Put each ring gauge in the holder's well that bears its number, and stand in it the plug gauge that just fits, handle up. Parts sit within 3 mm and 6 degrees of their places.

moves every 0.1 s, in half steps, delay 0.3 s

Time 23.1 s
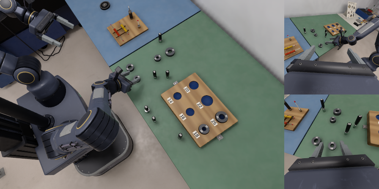C567 R459717364548564560578500438056e451624277 L397656385582549470478478405110e280620366

R510542512
R508534509
R504522507500500500460
R501510502500500500460
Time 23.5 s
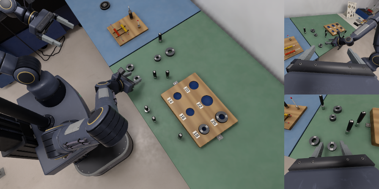C567 R461724366548564560578500438056e458632281 L397656385582549470478478405110e280620366

R499506498500500500460
R499500498500500500460
R499500498500500500463
hold
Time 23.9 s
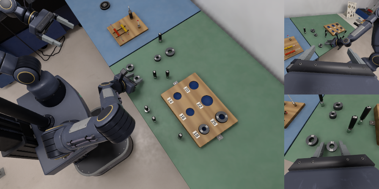C567 R461728367548564560578500438041e460635283 L397656385582549470478478405110e280620366

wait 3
R501480497
R506462494501502502500
R520444482500508500500
R537442469500512500500
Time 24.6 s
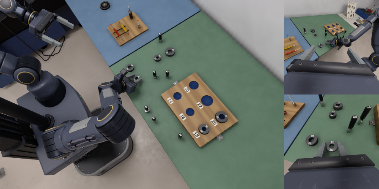C567 R461728367548564560578500438037e460636283 L397656385582549470478478405110e280620366

R559446455500518500500
R574460442500522500500
R583472436502526499500
R587480431502528499500
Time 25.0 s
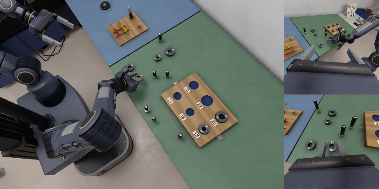C567 R469716361552565555573500431037e450623274 L397656385582549470478478405110e280620366

R588488430499530498500
R587492431499530498500
R585498433500530500500
R583500434500528500500e502508482
